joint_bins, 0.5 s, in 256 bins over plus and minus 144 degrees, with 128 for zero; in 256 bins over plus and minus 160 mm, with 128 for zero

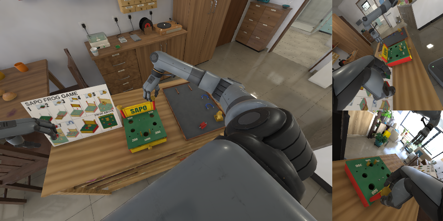R joints 38 51 -32 84 97 -85 -75, 565 -240 1056, 1 0 -100, -18 98 0, 27, tips 17 24 124, 25 68 125, 6 68 125, -13 40 66. L joints 31 75 -27 110 109 -71 -48, 515 256 1157, -2 0 -100, -17 98 0, 35, tips 17 -21 123, 26 -72 125, 6 -73 124, -15 -73 121. Torso joints 852. Base. Head -33 54. Camera 111 -40 1597, 49 -32 -81, -55 -84 0

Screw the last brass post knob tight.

125 129 129 132 127 132 135 23 128 131 127 128 124 128 128 125 127 128 128 128 128 128 128 128 128 128 128 93 128 128 128 128 128 128 128 128 128 128 128 128 128 128 128 128 128 128
